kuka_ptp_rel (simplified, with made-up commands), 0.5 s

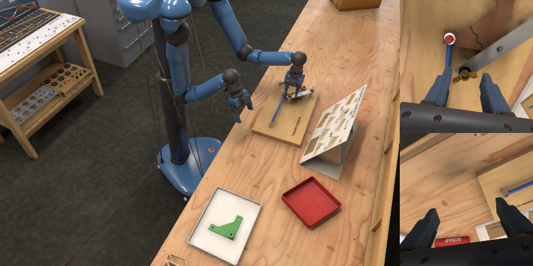R joints 0 -7 140 0 -112 18, 411 -215 169, 35 0 -94, 28 95 10, 94. L joints -13 29 82 0 -111 -81, 587 98 112, 0 0 -100, 100 -8 0, 48. Torso joints 838. Base. Camera 688 -1325 1286, -29 61 -74, 92 39 -3

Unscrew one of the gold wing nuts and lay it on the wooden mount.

R: PTP_REL {A1 0.14, A2 -0.07, A3 0.06, A4 0.08, A5 0.03, A6 -0.09}
L: PTP_REL {A1 -0.15, A2 -0.67, A3 0.11, A4 -0.06, A5 0.50, A6 28.65}
